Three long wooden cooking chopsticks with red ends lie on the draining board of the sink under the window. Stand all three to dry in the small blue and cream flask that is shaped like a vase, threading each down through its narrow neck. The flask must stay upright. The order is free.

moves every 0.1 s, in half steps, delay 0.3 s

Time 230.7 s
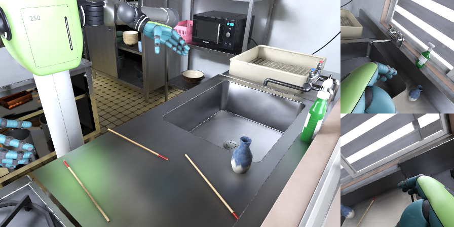C530 R418584367581543539545496411096t515488623i521606624m504606625r487607622l472604602e322615421 L504560467535556424411494455096t515512623i521394624m504394625r487393622l472396602e500551564

hold
Lm500502500
Li498500500m500519499r500511501l500502501
Li496500500m500544485r500542494l502524507
Li495500500m502554462r502563467l506554496
Lm502539457r503549448l507560468
Li498500500m502516471l504536455
Ll501509466
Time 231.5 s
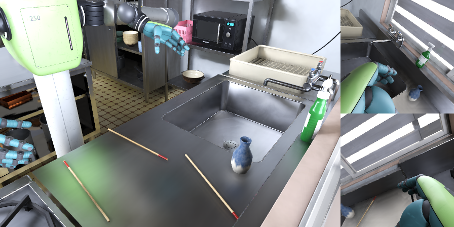C530 R418584367581543539545496411096t515488623i521606624m504606625r487607622l472604602e322615421 L504560467535556424411494455085t515512623i518395624m504430616r487425619l473413608e500551564

Lm500501494l500499487
Li500501500m500500495r500499495l501499494
R507504504501496498500 L500488500501504498500t500494502i500506502
R521510509503492497500 L498470499503510495500t500489501i500511501
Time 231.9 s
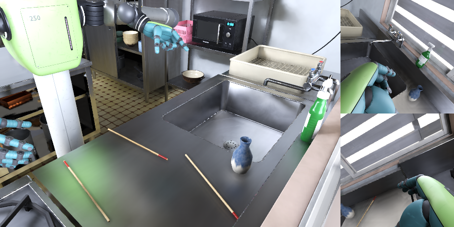C530 R418584367581543539545496411096t515488623i521606624m504606625r487607622l472604602e322615421 L504560467535556424411494455072t515512623i515395624m506457579r490461571l478462565e500551564

R529514511505488495500 L496448499506518492500t500489501i500515498
R532516513505486495500 L493434498510526489500t500490499i500511495
R530516513505486495500 L491426496509532487500t500491495i500510488
R530516513505486495500 L488426495509534486500t500489489i501511485e494466528
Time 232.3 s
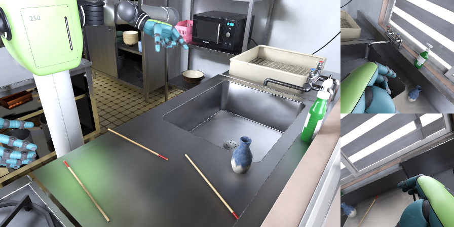C530 R420585368581542542548497412096t515488623i521606624m504606625r487607622l472604602e323615421 L503557467533556424409496458063t515506625i515401626m506457574r490460566l479461560e500550565

R530516513505486495500 L485426496511534485500t500489484i501511489e493466524
R530516513505488497500 L480426493511534485500t501490487i501510495e496470515
R530514513505488497500 L471436489511534485500t501489493i501509499
R530514515505486495500 L457450484511534485500t501490497
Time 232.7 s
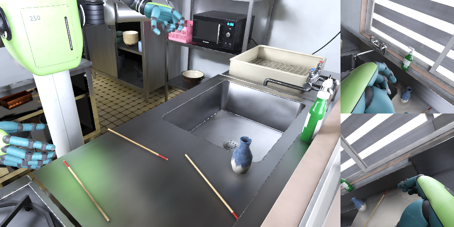C530 R428588371577536553558498418096t515488623i521606624m504606625r487607622l472604602e329616421 L500540465520559422402509482035t516489617i516422610m506457574r490460566l479461560e499542571

R528514512505488495500 L448480482511534485500t500498499i501504499
R525514510505490497500 L448518480511534485500t500493497i502511495m500500498r500500498l500500498
R518510508503492497500 L453546483509534486500t500500501i499500500m500500501r499500500l499500500
L462560487509534487500t500498501i499497502m500500501r500500501l500500501
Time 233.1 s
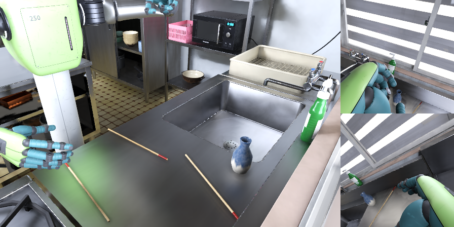C530 R434592375572531562565499424096t515488623i521606624m504606625r487607622l472604602e334616421 L492528463507565424402520508018t517477606i517432608m506457574r490460566l479461560e499538570

R500500500 L467566490511534487500i499495502r500500501
L471570489511534485500e492518527
R500500500 L475570490511534485500
L477570491511534487500
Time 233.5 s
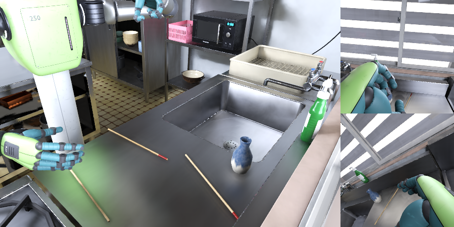C530 R437593376570528566569500427096t515488623i521606624m504606625r487607622l472604602e337616420 L482538459496570429411529534015t517475607i517433608m506457574r490460566l479461560e498542574

L480572493509532487500
L482574492509534486500
L482572492511534485500
L484572492511534487500
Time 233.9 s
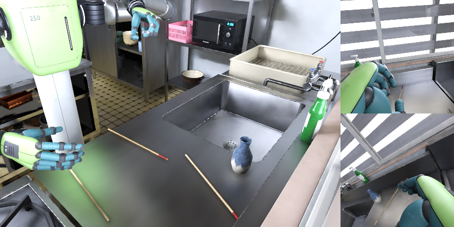C530 R437593376570528566568500427096t515488623i521606624m504606625r487607622l472604602e336616421 L477554457487577438426534558015t517474607i517433608m506457574r490460566l479461560e497547578

L484572492511534487500
L484572494511534485500
L485572496511534485500e502506491
L486574495511532485500e505504486
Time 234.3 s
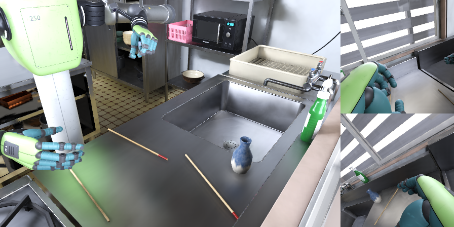C530 R437593376570528566568500427096t515488623i521606624m504606625r487607622l472604602e336616421 L473570456481584448447535577015t517474607i517433608m506457574r490460566l479461560e496550579

L486574495511534485500
L486574493511534485500
L488574495511534485500
L488574495511534485500
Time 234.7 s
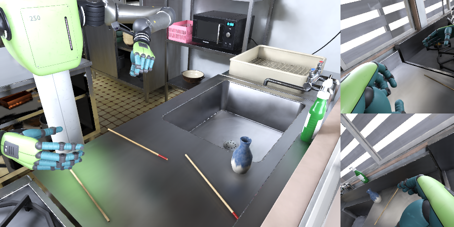C530 R437593376570528566568500427096t515488623i521606624m504606625r487607622l472604602e336616421 L469586455479590461472533590015t517474607i517433608m506457574r490460566l479461560e497552577

L490572494511534485500
L490574494511534485500
L491574496511534485500e508506457
L491574496511534485500e508508455
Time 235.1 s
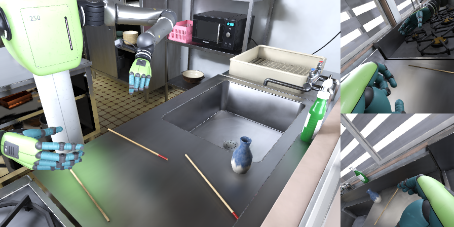C530 R437593376570528566568500427096t515488623i521606624m504606625r487607622l472604602e336616421 L467602454481594473499527596015t517474607i517433608m506457574r490460566l479461560e499554570

L491574496511534485500e505514452
L491576498511534485500e503520452
L491576498510534483500
L493574496510534483500
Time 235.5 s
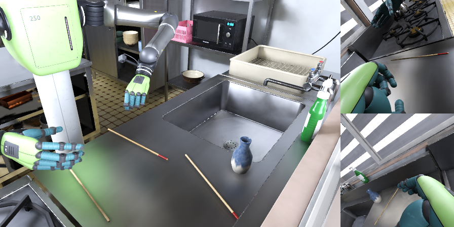C530 R437593376570528566568500427096t515488623i521606624m504606625r487607622l472604602e336616421 L465619453486598486526518595015t517474607i517433608m506457574r490460566l479461560e500557560

L493572498509530486500
L495570497508526490500
L498558499506518492500
L498540500503510495500
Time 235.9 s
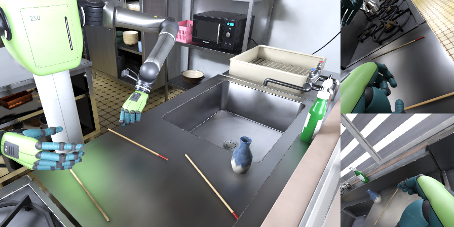C530 R437593376570528566568500427096t515488623i521606624m504606625r487607622l472604602e336616421 L464635453495600496550506586015t517474607i517433608m506457574r490460566l479461560e500562550

L500522500
hold
hold
L500500500
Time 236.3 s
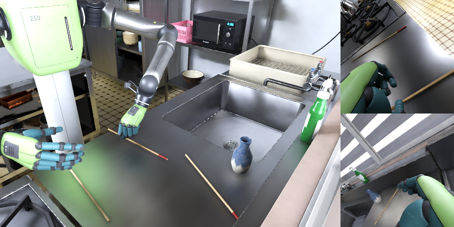C530 R437593376570528566568500427096t515488623i521606624m504606625r487607622l472604602e336616421 L463646453500600500560500580015t517474607i517433608m506457574r490460566l479461560e499567545

hold
L500502502
L503504503e501494498
L506508507502502500500
L506508507
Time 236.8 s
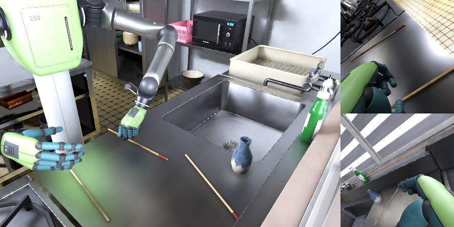C530 R437593376570528566568500427096t515488623i521606624m504606625r487607622l472604602e336616421 L463647453500600500560500580015t517474607i517433608m506457574r490460566l479461560e498567545

L503510505500500500500
L503510503
L500510502
L500510500
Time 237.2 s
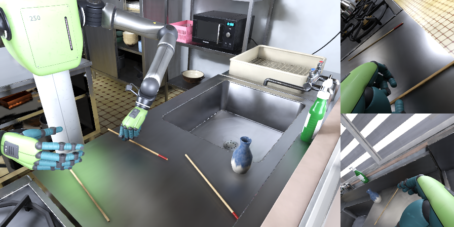C530 R437593376570528566568500427096t515488623i521606624m504606625r487607622l472604602e336616421 L464649454500600500560500580015t517474607i517433608m506457574r490460566l479461560e499567546

L500510498
L500510498
L500510500
L500510500
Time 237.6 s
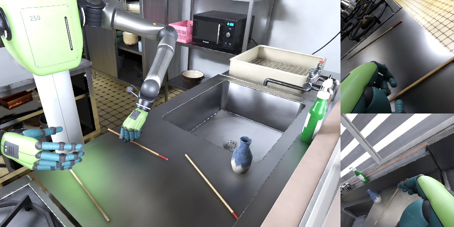C530 R437593376570528566568500427096t515488623i521606624m504606625r487607622l472604602e336616421 L464651455500600500560500580015t517474607i517433608m506457574r490460566l479461560e498568546

L500510500
L500510500
L500510500
L500512500
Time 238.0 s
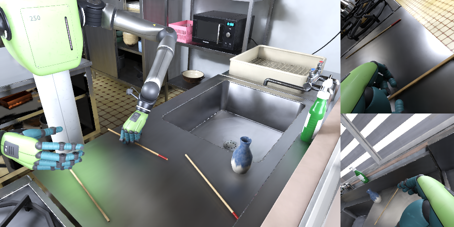C530 R437593376570528566568500427096t515488623i521606624m504606625r487607622l472604602e336616421 L464653454500600500560500580015t517474607i517433608m506457574r490460566l479461560e498569545

L500500500t501500500
L500498502
Li500499501
hold
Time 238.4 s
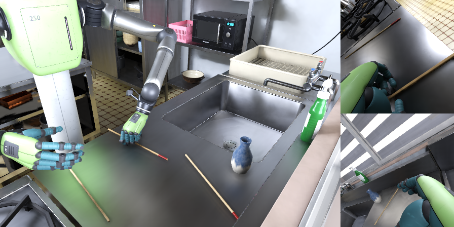C530 R437593376570528566568500427096t515488623i521606624m504606625r487607622l472604602e336616421 L464654454500600500560500580014t517474606i518433607m506457574r490460566l479461560e498570545

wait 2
Lt500495500i500504500
Li500505500
Li500505500
Lt500498500i501505500
Li501505500
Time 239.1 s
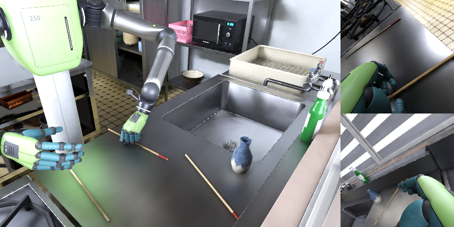C530 R437593376570528566568500427096t515488623i521606624m504606625r487607622l472604602e336616421 L464654454500600500560500580011t518471606i518435608m506457574r490460566l479461560e498570545

Lt500498500i501505500
Lt500497500i500505500
Lt500497500i500505500
Lt500497500i500505500
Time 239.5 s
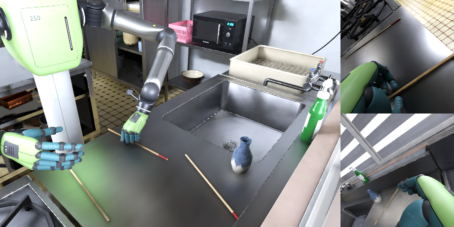C530 R437593376570528566568500427096t515488623i521606624m504606625r487607622l472604602e336616421 L464654454500600500560500580004t517468606i519441608m506457574r490460566l479461560e498570545

Lt500497500i501505500
Lt500497500
L500504500t500499499i500501499m500500499r500500499l500500499
Lt500497497i500502497m500500497r500500497l500500497
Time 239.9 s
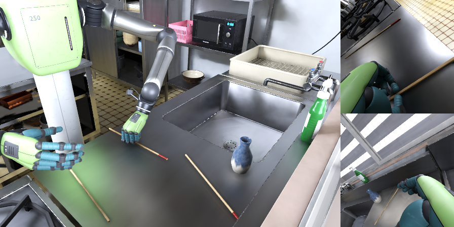C530 R437593376570528566568500427096t515488623i521606624m504606625r487607622l472604602e336616421 L464653454500600500560500580000t517465607i519447608m506457574r490460566l479461560e498570545

Li500502498
L500504502t501496498i501504499m500500497r500500497l501500497
Lm500500497r500500497
L500504502m500500497r500500497l501499498
L500506502m500500497r500500497l500500498
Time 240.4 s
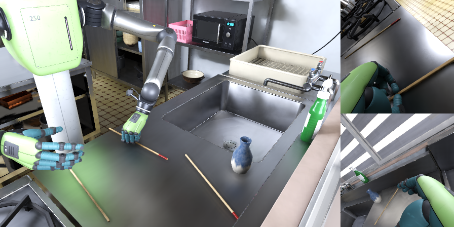C530 R437593376570528566568500427096t515488623i521606624m504606625r487607622l472604602e336616421 L464654454500600500560500580000t517464606i519447607m506457572r490460564l479461557e498570545

hold
Lm500500497r500499498l500499498
hold
hold
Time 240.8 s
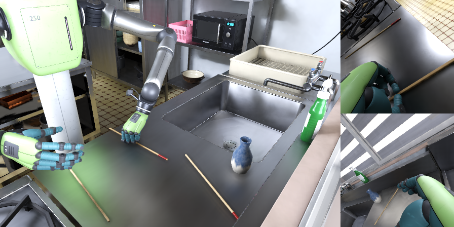C530 R437593376570528566568500427096t515488623i521606624m504606625r487607622l472604602e336616421 L464654454500600500560500580000t518464606i520447607m506456567r490460560l479461554e498570545

L500500500m500499499r499499499
Le495514505
Le492524510
L500500500e491526513
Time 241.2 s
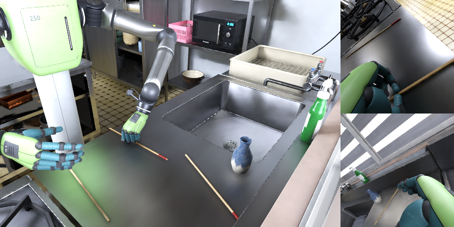C530 R437593376570528566568500427096t515488623i521606624m504606625r487607622l472604602e336616421 L464654454500600500560500580000t518464606i520447608m506456565r490459558l479459553e498570545

L500496500e494516510
L500490502
L500476500498498500500
L502460500495494505500
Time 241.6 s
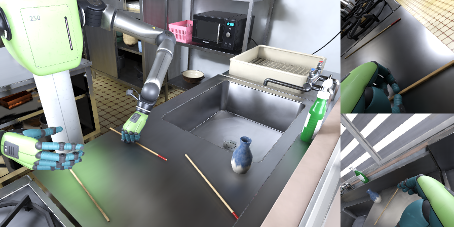C530 R437593376570528566568500427096t515488623i521606624m504606625r487607622l472604602e336616421 L464653454500600501560500580000t518464606i520447608m506456565r490459558l479459553e496574547

L506446499492486510500
L508438500489482513500
L512434499488476517500
L514434499486472520500
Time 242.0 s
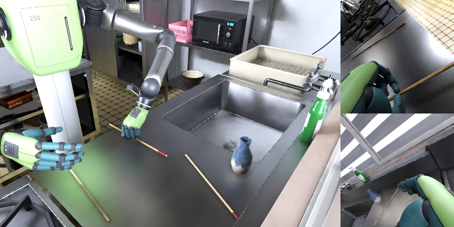C530 R437593376570528566568500427096t515488623i521606624m504606625r487607622l472604602e336616421 L465646454497600497556504583000t518464606i520447608m506456565r490459558l479459553e497572551

L516436498484472520500e501480547
L520436497484472520500e499480546
L524438496484472520500e498484542
L526440496484472520500e495486540
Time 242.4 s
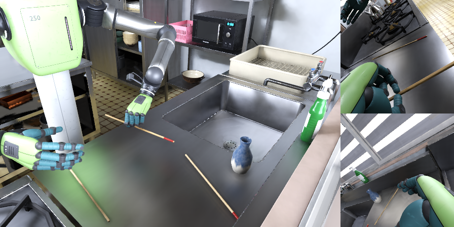C530 R437593376570528566568500427096t515488623i521606624m504606625r487607622l472604602e336616421 L467631454485598485538520590000t518464606i520447608m506456565r490459558l479459553e497568561

L530444495484472520500e494488536
L532444494484472520500e494488534
L534444494484472520500e495488530
L537446493484472520500e494488528
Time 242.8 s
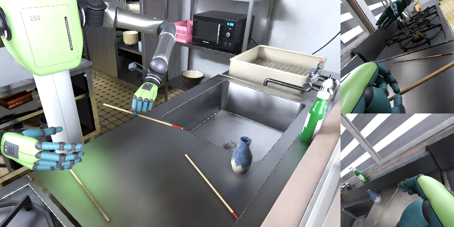C530 R437593376570528566568500427096t515488623i521606624m504606625r487607622l472604602e336616421 L472619452477593471517533593000t518464606i520447608m506456565r490459558l479459553e497565568

L539450493484472520500e495488524
L543452492484472518500e496486519
L541456490484476518500e499484513
L539464491485478516500e502482508
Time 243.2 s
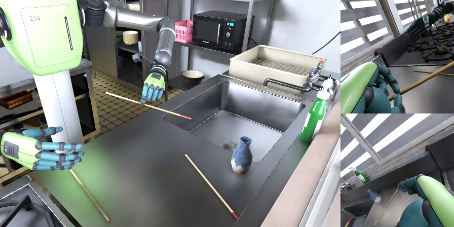C530 R437593376570528566568500427096t515488623i521606624m504606625r487607622l472604602e336616421 L479607451471585455492545589000t518464606i520447608m506456565r490459558l479459553e496562575

L537468491489478515500e499494506
L537468491489478515500t501497499i500504497r500499499e490524511
L541466490487476515500e482554512
L547466489486472518500e475574508
